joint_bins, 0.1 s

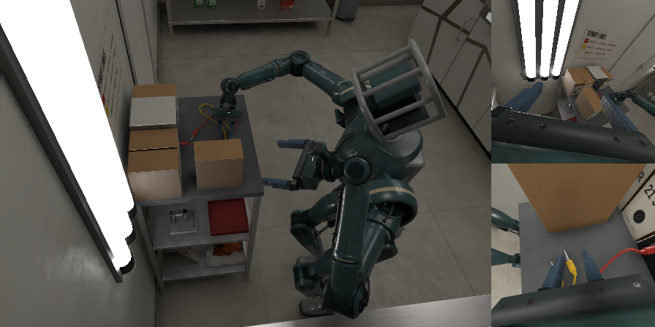R joints 86 54 -93 82 -56 65 -82, 529 -219 71, 5 62 -78, 98 12 16, 33. L joints 97 59 -28 124 -92 95 46, 386 224 471, 84 -37 -40, -36 -93 10, 110. Torso joints 390. Base. Camera 481 812 1178, -3 -63 -77, -100 -2 5

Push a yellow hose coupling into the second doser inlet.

128 120 127 115 130 142 119 78 128 128 128 128 128 128 128 255 128 128 128 128
